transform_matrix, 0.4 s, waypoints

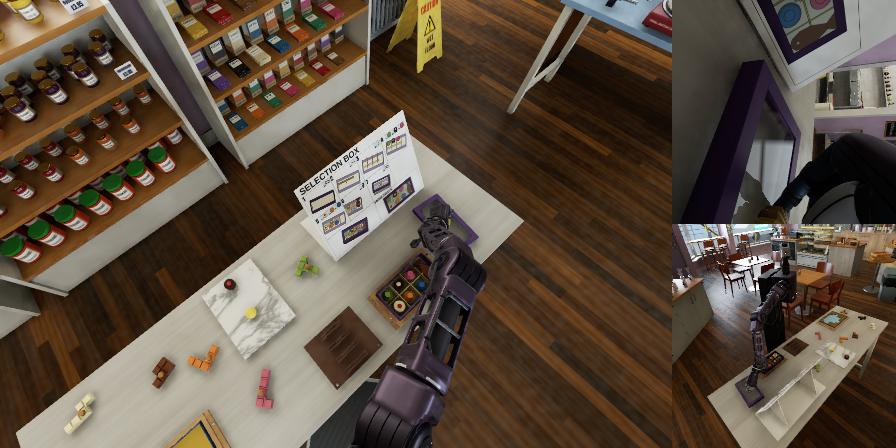R 112 -766 31, -49 -37 -79, 56 -83 4, 15, tips 12 19 105, 13 56 106, 5 36 58, -8 33 52, -17 34 47. Base. Camera 152 -210 1008, 26 -35 -90, -88 -48 -6
matrix: 0.667 0.559 -0.492 0.112 0.423 -0.828 -0.367 -0.766 -0.613 0.037 -0.789 0.031; gripper: 0.015; thumb: 0.012 0.019 0.105; index: 0.013 0.056 0.106; middle: 0.005 0.036 0.058; ring: -0.008 0.033 0.052; little: -0.017 0.034 0.047
base: 0.000 0.000 0.000

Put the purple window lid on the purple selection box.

matrix: 0.667 0.559 -0.492 0.118 0.422 -0.828 -0.369 -0.762 -0.614 0.038 -0.788 0.087; gripper: 0.000; thumb: 0.013 0.029 0.103; index: 0.014 0.046 0.103; middle: 0.005 0.036 0.055; ring: -0.008 0.034 0.049; little: -0.017 0.034 0.045
